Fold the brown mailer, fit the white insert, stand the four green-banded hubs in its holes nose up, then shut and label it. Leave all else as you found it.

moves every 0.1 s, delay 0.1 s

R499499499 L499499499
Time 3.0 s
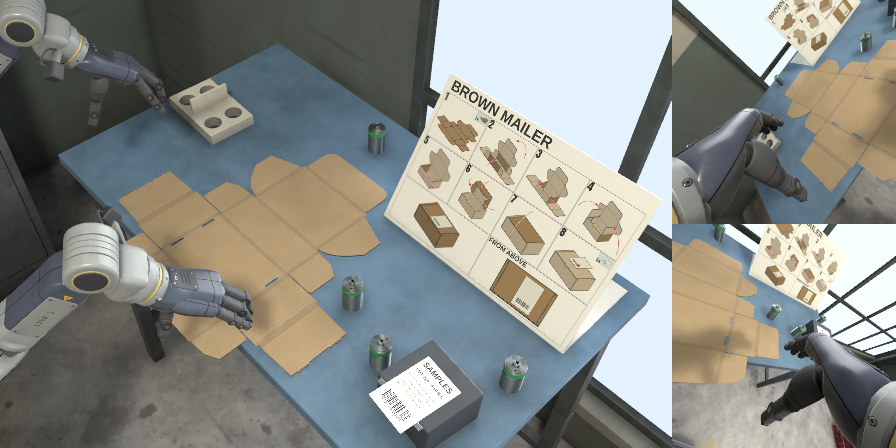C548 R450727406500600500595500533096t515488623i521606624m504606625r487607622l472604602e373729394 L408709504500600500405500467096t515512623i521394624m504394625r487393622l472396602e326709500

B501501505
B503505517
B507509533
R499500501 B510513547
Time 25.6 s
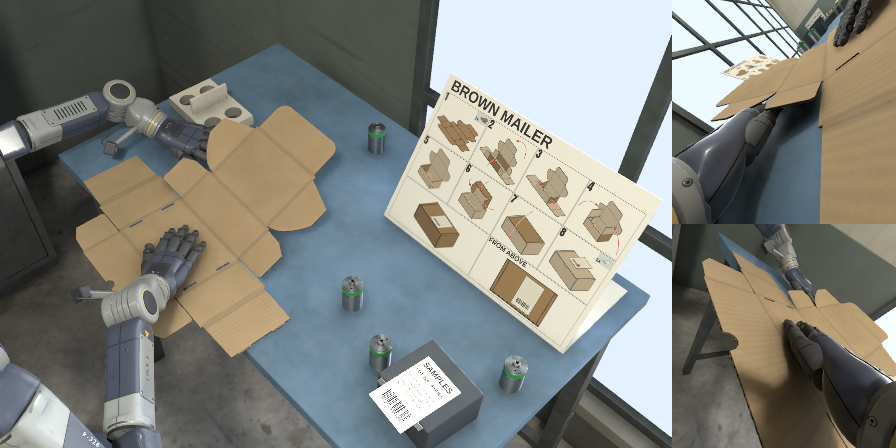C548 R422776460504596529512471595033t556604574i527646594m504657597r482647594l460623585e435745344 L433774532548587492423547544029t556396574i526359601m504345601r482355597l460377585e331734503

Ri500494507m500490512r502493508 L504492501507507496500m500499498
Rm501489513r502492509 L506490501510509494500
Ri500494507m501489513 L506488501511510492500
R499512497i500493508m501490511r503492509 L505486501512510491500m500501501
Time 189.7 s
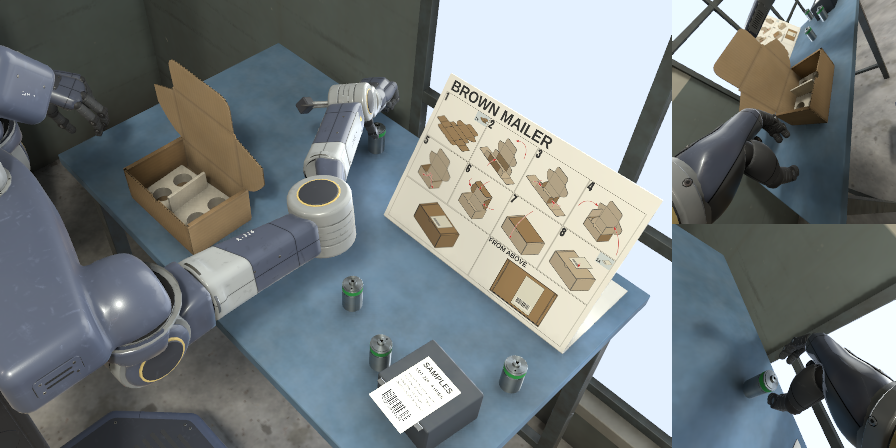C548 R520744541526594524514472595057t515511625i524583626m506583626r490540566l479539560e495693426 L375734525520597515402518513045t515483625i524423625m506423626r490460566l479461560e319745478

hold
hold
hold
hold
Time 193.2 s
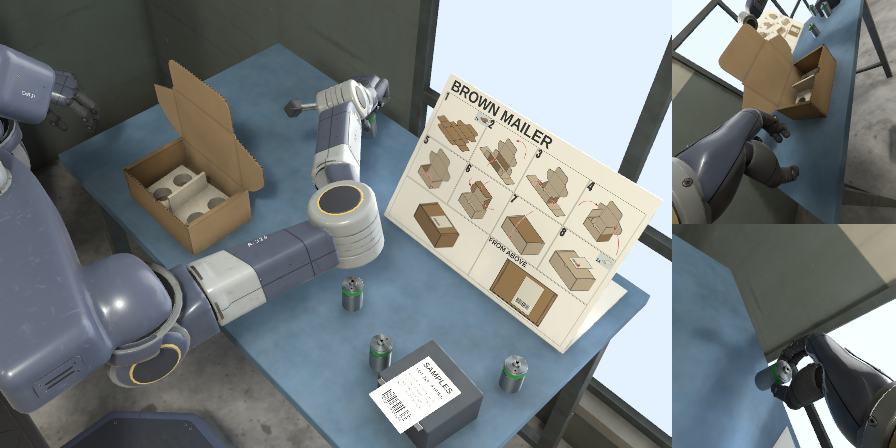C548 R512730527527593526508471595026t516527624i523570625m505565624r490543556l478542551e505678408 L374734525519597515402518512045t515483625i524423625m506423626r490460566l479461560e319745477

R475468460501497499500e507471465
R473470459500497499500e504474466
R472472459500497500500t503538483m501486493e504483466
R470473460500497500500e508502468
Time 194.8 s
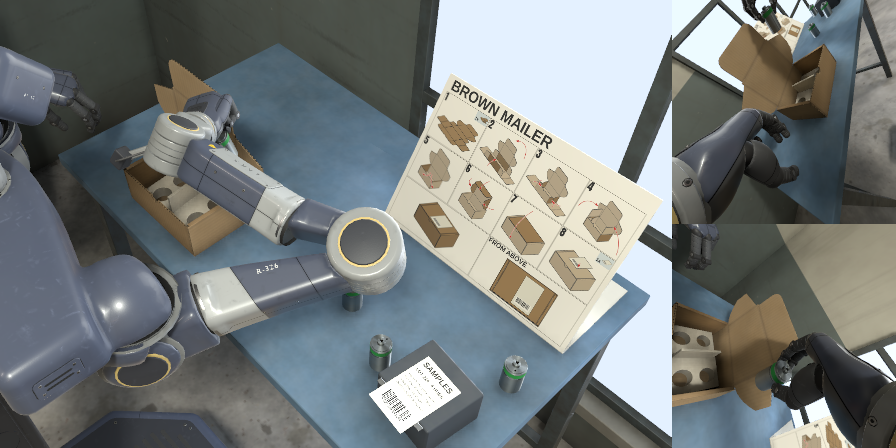C548 R447705482527589537482466592026t515527624i523570625m505565624r490543556l478542551e506673403 L374734525519597515402518512045t515483625i524423625m506423626r490460566l479461560e319744478

R464523528502495498500e479508546
R468525531502495498500e478513542
R471528533502495499500e480517536
R474530533502495499500e481520531
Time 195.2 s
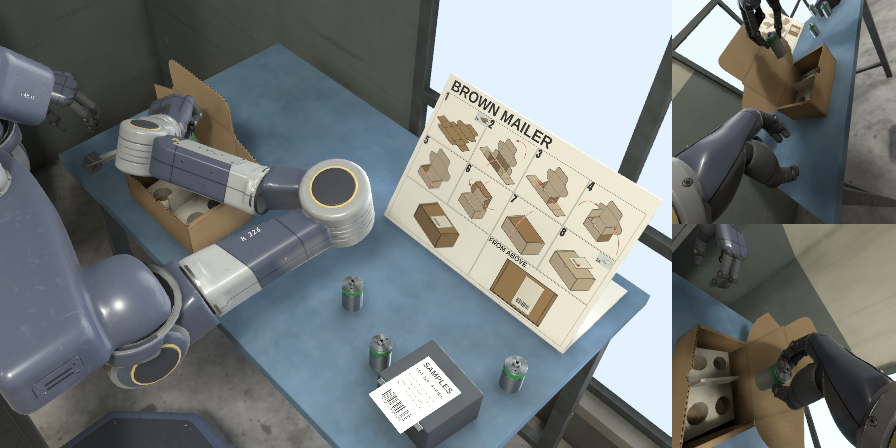C548 R431717495527587541475465590026t514527624i523570625m505565624r490543556l478542551e496678422 L374734525519597515402518512045t515483625i524423625m506423626r490460566l479461560e319744478

R479534530502494498500e483524525
R484536525502494498500e487525518
R490536515502495499500e492525511
R496534506501497499500e497525505
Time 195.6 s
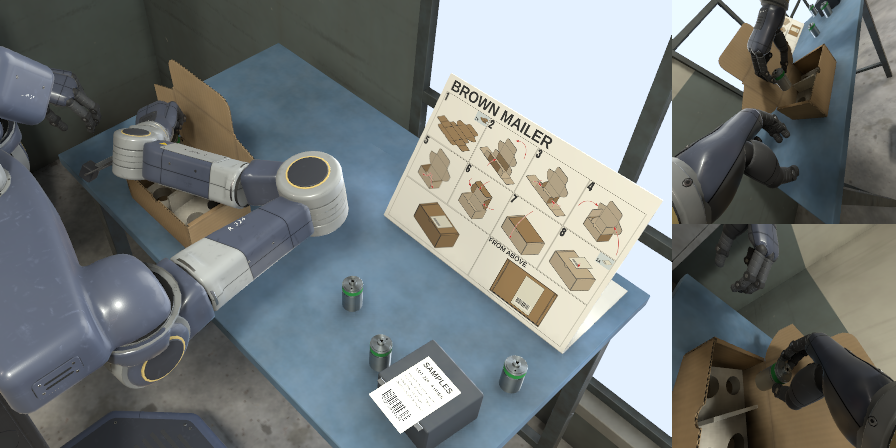C548 R422734509526586545466464587026t514527624i523570625m505565624r490543556l478542551e490688431 L374734525519597515402518512045t515483625i524423625m506423626r490460566l479461560e319744477

R499526501e498520502
R500518499e499513501 Le498501502
R500507499e500505500
Re500501500
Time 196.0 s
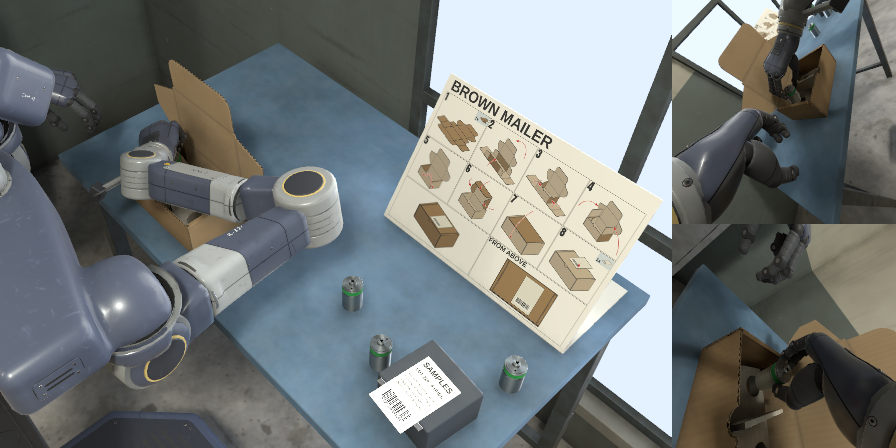C548 R422743509526585545465465587026t514527624i523570625m505565624r490543556l478542551e490694431 L374734525519597515402518512045t515483625i524423625m506423626r490460566l479461560e319744478

hold
hold
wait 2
R501497499
hold
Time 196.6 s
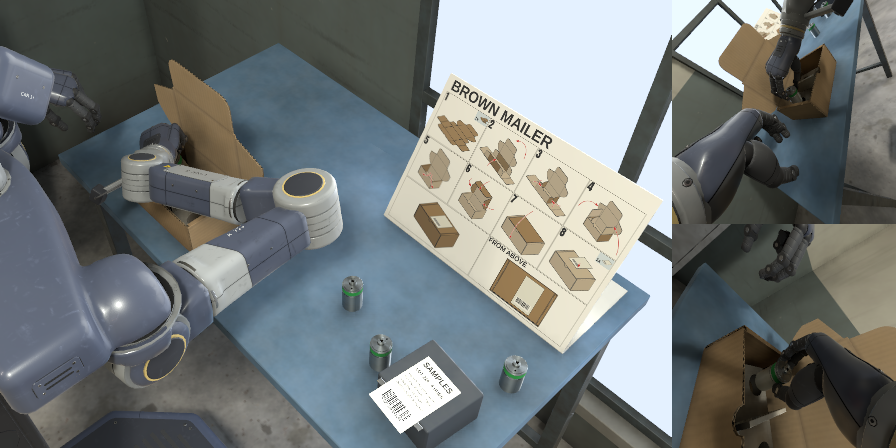C548 R422743510526585545465464587026t514527624i523570625m505565624r490543556l478542551e490694431 L374734525519597515402518512045t515483625i524423625m506423626r490460566l479461560e319744478

hold
hold
R500499499500502501500
R500499499499505503500
R500498499498508504500
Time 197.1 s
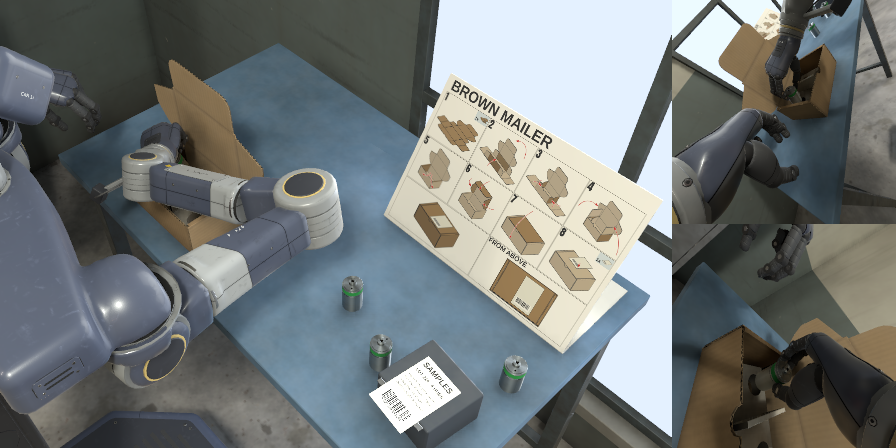C548 R422744510525586544467464588026t514527624i523570625m505565624r490543556l478542551e489695432 L374734525519597515402518512045t515483625i524423625m506423626r490460566l479461560e319744478

R501498499497510505500
R501498499497511506500t503538484i498476492m501487495
R501498498497511506500e493500506
R500497498498509505500
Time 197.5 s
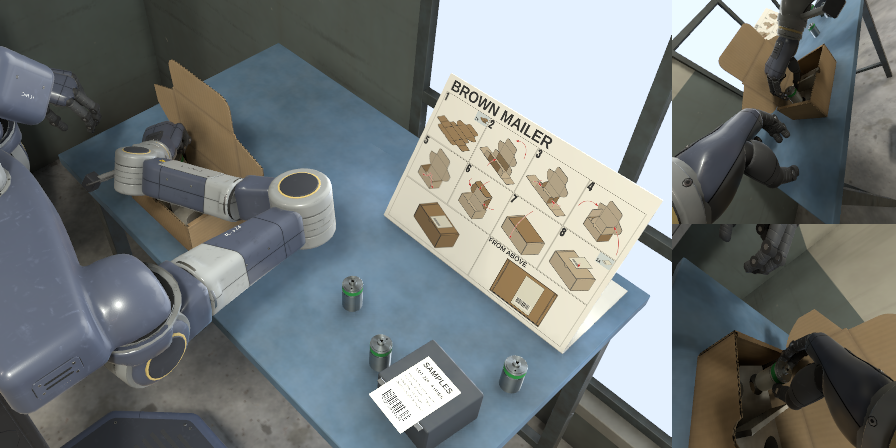C548 R423744510524590536484467593026t513527624i525569625m506566625r490543556l478542551e486696434 L374734525519597515402518512045t515483625i524423625m506423626r490460566l479461560e319745478

R500497499498506503500
hold
Rt508538483m499485494
hold
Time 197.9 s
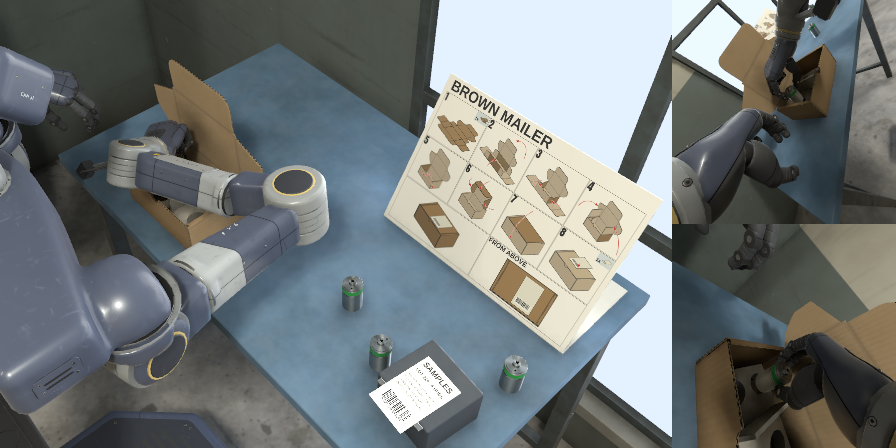C548 R423744510523592532492469595025t510527623i526568625m507566625r490543556l478542551e485696435 L374734525519597515402518512045t515483625i524423625m506423626r490460566l479461560e319744478

Rt510538483
hold
R499500498502500501500
R499503499
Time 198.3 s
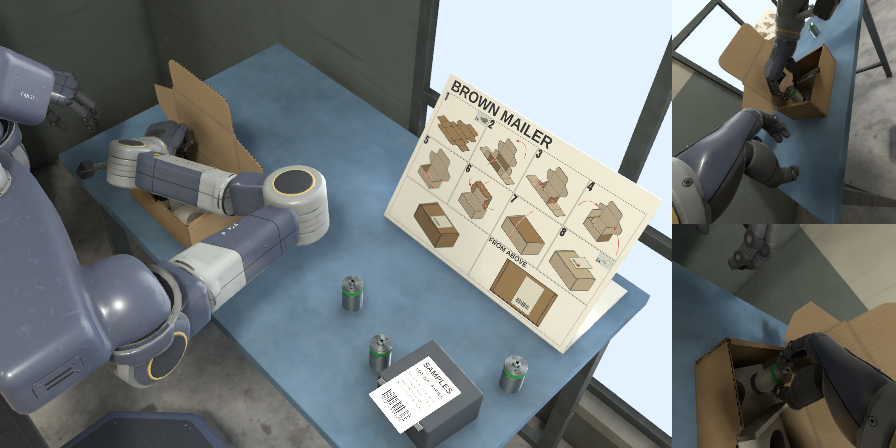C548 R423744510523592533492468595025t511527624i526568625m506566625r490543556l478542551e485697435 L374734525519597515402518512045t515483625i524423625m506423626r490460566l479461560e319744478

R499504499
R499502499501500500500t510539483i495477491
R498501496
R497500495
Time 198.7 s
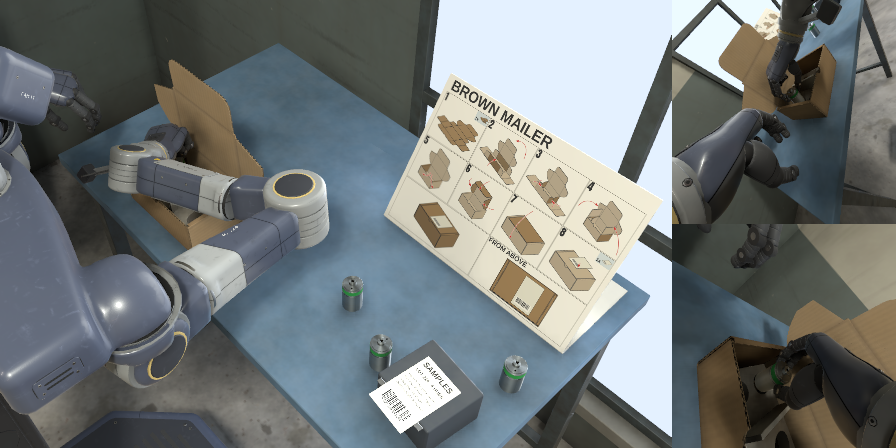C548 R422746510523591534493467594026t513526624i525568625m506565625r490543556l478542551e485698435 L374734525519597515402518512045t515483625i524423625m506423626r490460566l479461560e319745478

R499500497498500502500m500488495
R501502499496500504500
R502503501494500505500
R502503502493499506500
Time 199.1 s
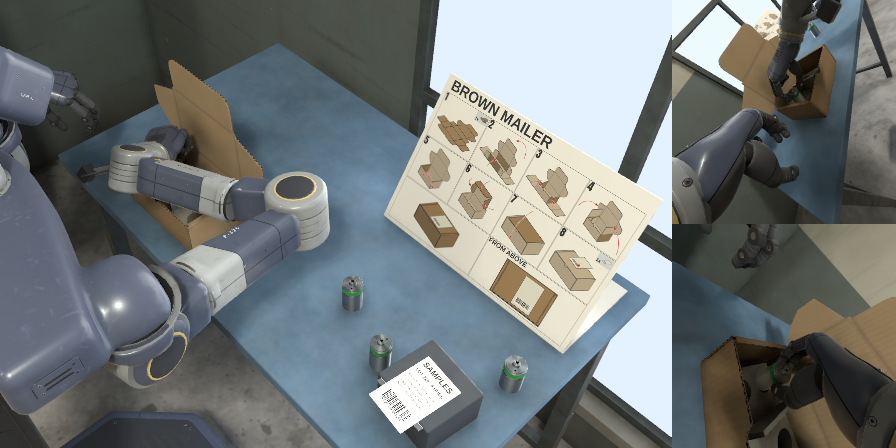C548 R423746509519593531494470595026t515526624i524569625m506564624r490543556l478542551e486699434 L374734525519597515402518512045t515483625i524423625m506423626r490460566l479461560e319744478

R502505503493499506500
R502507502494500505500e502501498
R501508501495500504500e501501499
R499498499501500499500e500502500
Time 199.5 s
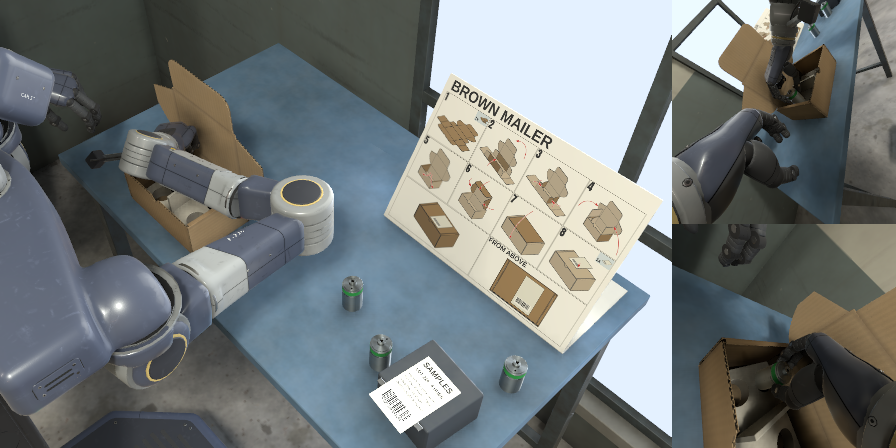C548 R424747511511597522496478597026t515526624i524569625m506565624r490543556l478542551e488699433 L375734525519597515402518512045t515483625i524423625m506423626r490460566l479461560e319744477

Re499501501
hold
hold
hold
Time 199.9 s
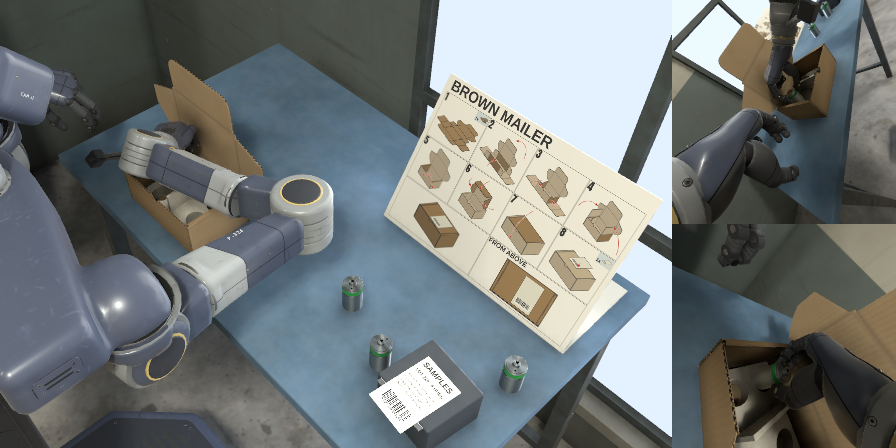C548 R423747511513596524495476597026t516526624i524569625m506565625r490543556l478542551e487699433 L374734525519597515402518512045t515483625i524423625m506423626r490460566l479461560e319744478

hold
hold
R500498498501500500500
Rt504539482
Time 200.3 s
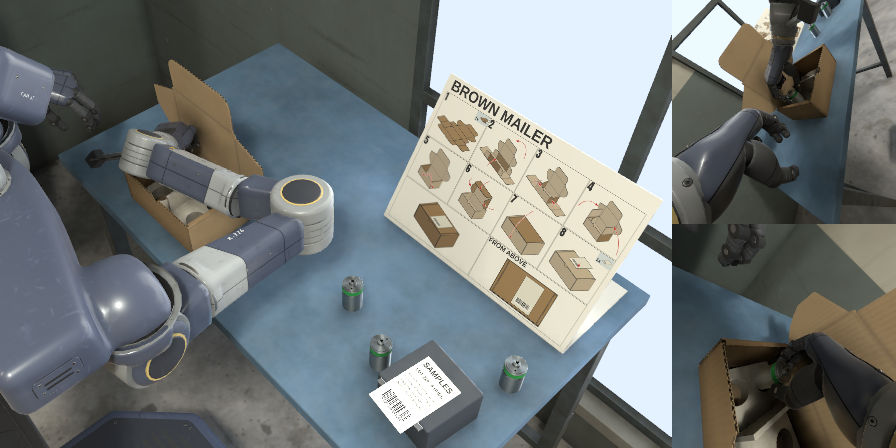C548 R424747511513596524495476597026t516526624i524569625m506565625r490543556l478542551e487699433 L374734525519597515402518512045t515483625i524423625m506423626r490460566l479461560e319744478

R502498497502500501500
R503498495
R503498495
R502498496
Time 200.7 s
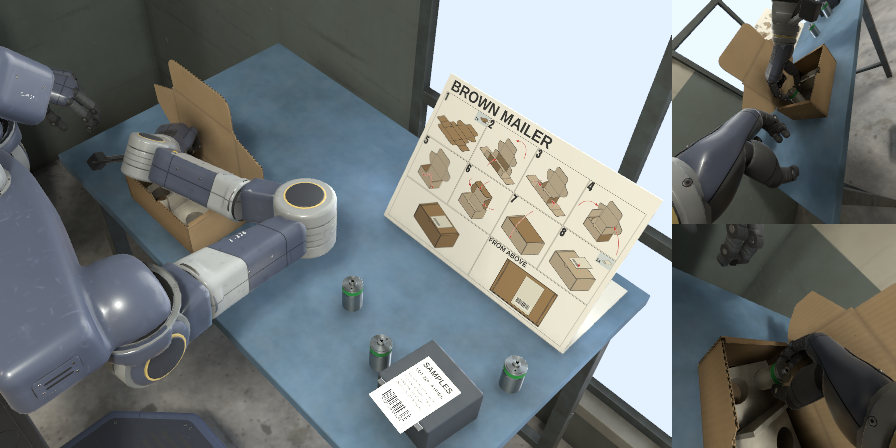C548 R424747510512596526496474597026t515526624i524569625m506565625r490543556l478542551e489700431 L374734525519597515402518512045t515483625i524423625m506423626r490460566l479461560e319744478

R500499498499500499500
R499500500498500499500
R498500501496500498500
R498500501496500498500
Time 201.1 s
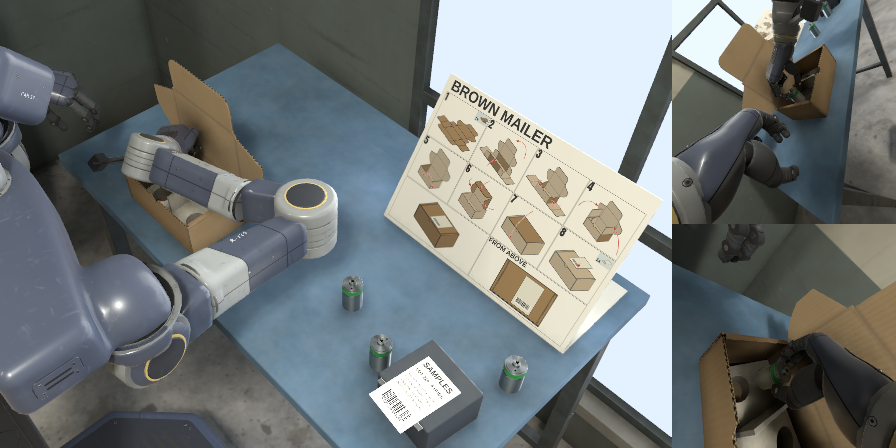C548 R425748510514596523495478597026t515526624i524569625m506565625r490543556l478542551e488699433 L374734525519597515402518512045t515483625i524423625m506423626r490460566l479461560e319744478

R499499501498500499500
hold
hold
R499498498
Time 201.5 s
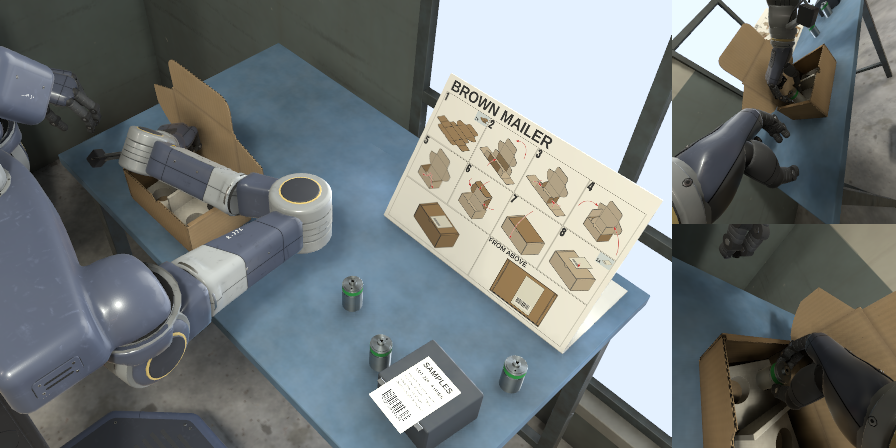C548 R425748510515597521495480598026t515526624i524569625m506565625r490543556l478542551e487699433 L374734525519597515402518512045t515483625i524423625m506423626r490460566l479461560e319744478

hold
hold
R499499498
hold
hold
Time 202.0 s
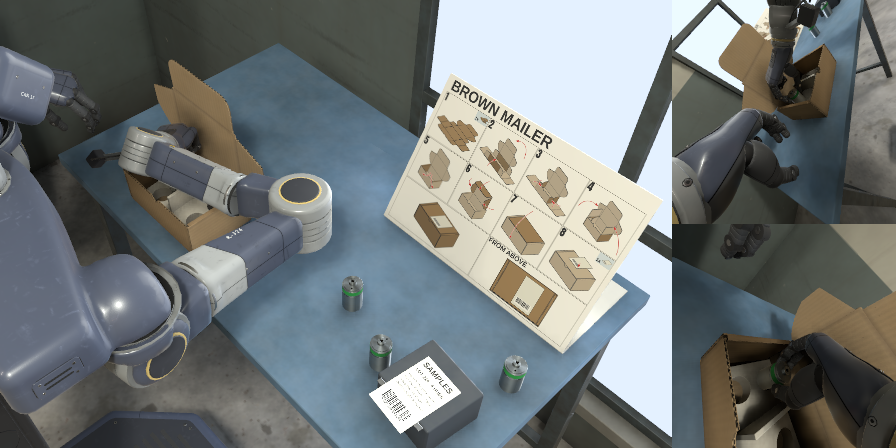C548 R424748510515597521495480598026t515526624i524569625m506565625r490543556l478542551e487699434 L374734525519597515402518512045t515483625i524423625m506423626r490460566l479461560e319744478

hold
R500499498
R499502498499500500500
R499503499498500500500
R500503500
R500503501498500499500
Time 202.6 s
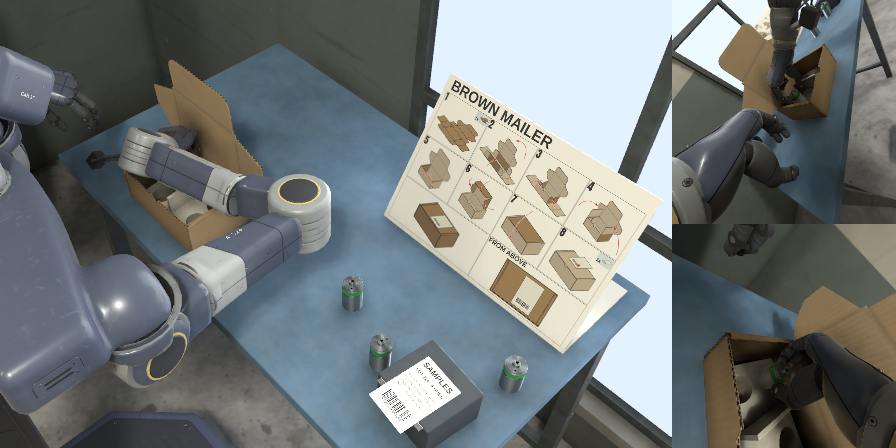C548 R424750510515597519495482598026t515526624i524569625m506565625r490543556l478542551e486700434 L374734525519597515402518512045t515483625i524423625m506423626r490460566l479461560e319744478

R500503500
R500501500499500500500
R500500500
R500500499
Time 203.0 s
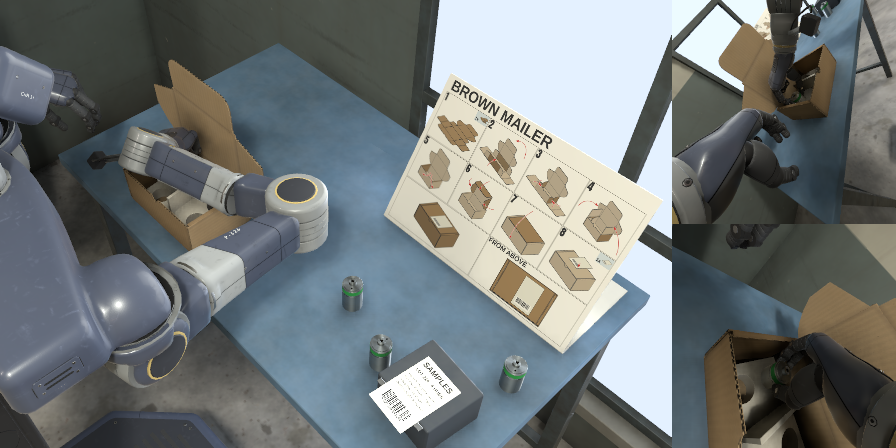C548 R424751511516597516495484599026t515526624i524569625m506565625r490543556l478542551e485700435 L374734525519597515402518512045t515483625i524423625m506423626r490460566l479461560e319744478

R500500499500500500500
hold
hold
R500501498t504527490i497484495m500492497
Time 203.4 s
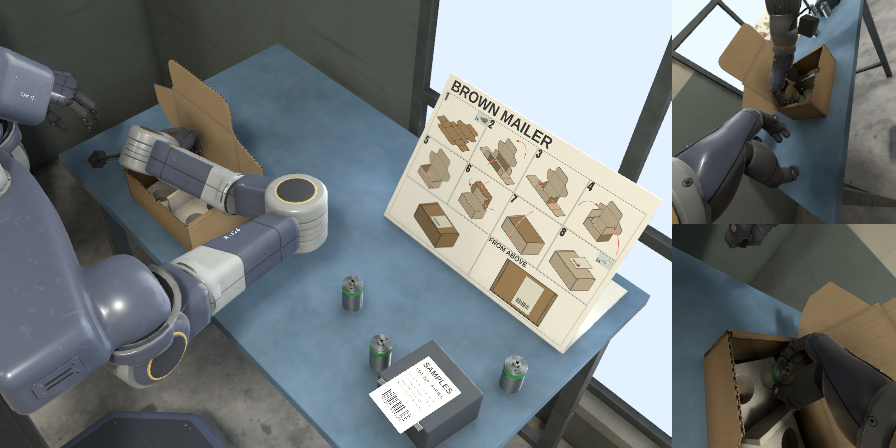C548 R424752511516597516495484599026t514526624i524569625m506565625r490543556l478542551e485700435 L374734525519597515402518512045t515483625i524423625m506423626r490460566l479461560e319744478

R500502498t501507498i499496499m500498499
Rt500499500i500501500m500501500
Rt500497500i500502500m500502500
R499500498t500497500i500503500m500503500
R499498498t500494500i500504500m500505500r500500501l500500501e498495502
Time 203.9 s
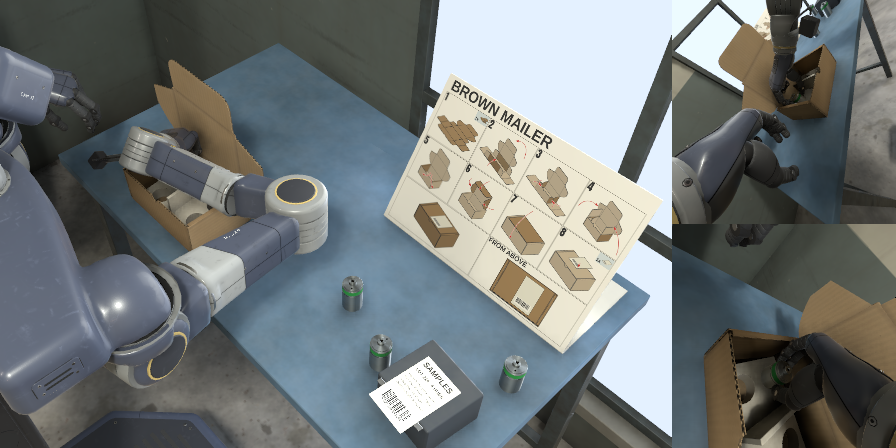C548 R424752511516597516495484599032t514523624i524572625m506568625r490543556l478542551e485700435 L374734525519597515402518512045t515483625i524423625m506423626r490460566l479461560e319745478

R499493498t501487500i500513500m500515500r500498504
R499487498i500511500m500515500r500499503l501498505
R499480497i500506500m500509500r500498506l500499503
R499476497r500499505l501497504
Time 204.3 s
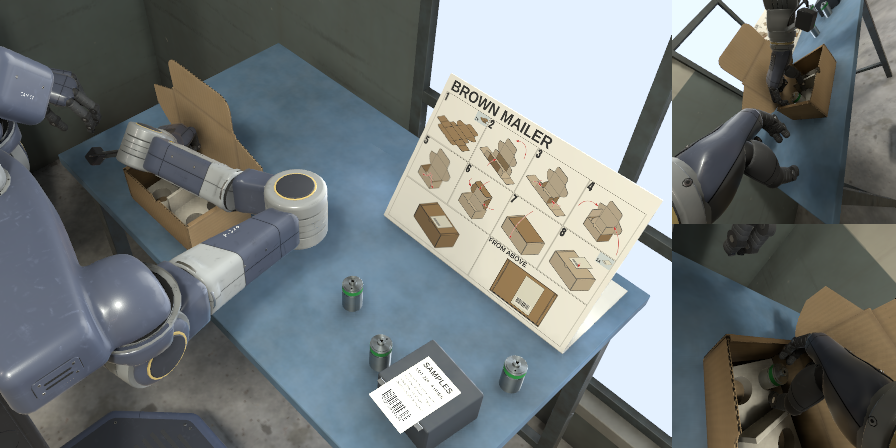C548 R424747510516597516495484599057t515511624i524584625m506583625r490541560l478540555e485697435 L374734525519597515402518512045t515483625i524423625m506423626r490460566l479461560e319744477

R500478495500501500500r500500504l501498503
R503482490500503499500r500500502l501499503e502489499
R510482474500506499500r500500502e509487494
R518481458499508499500e517487485
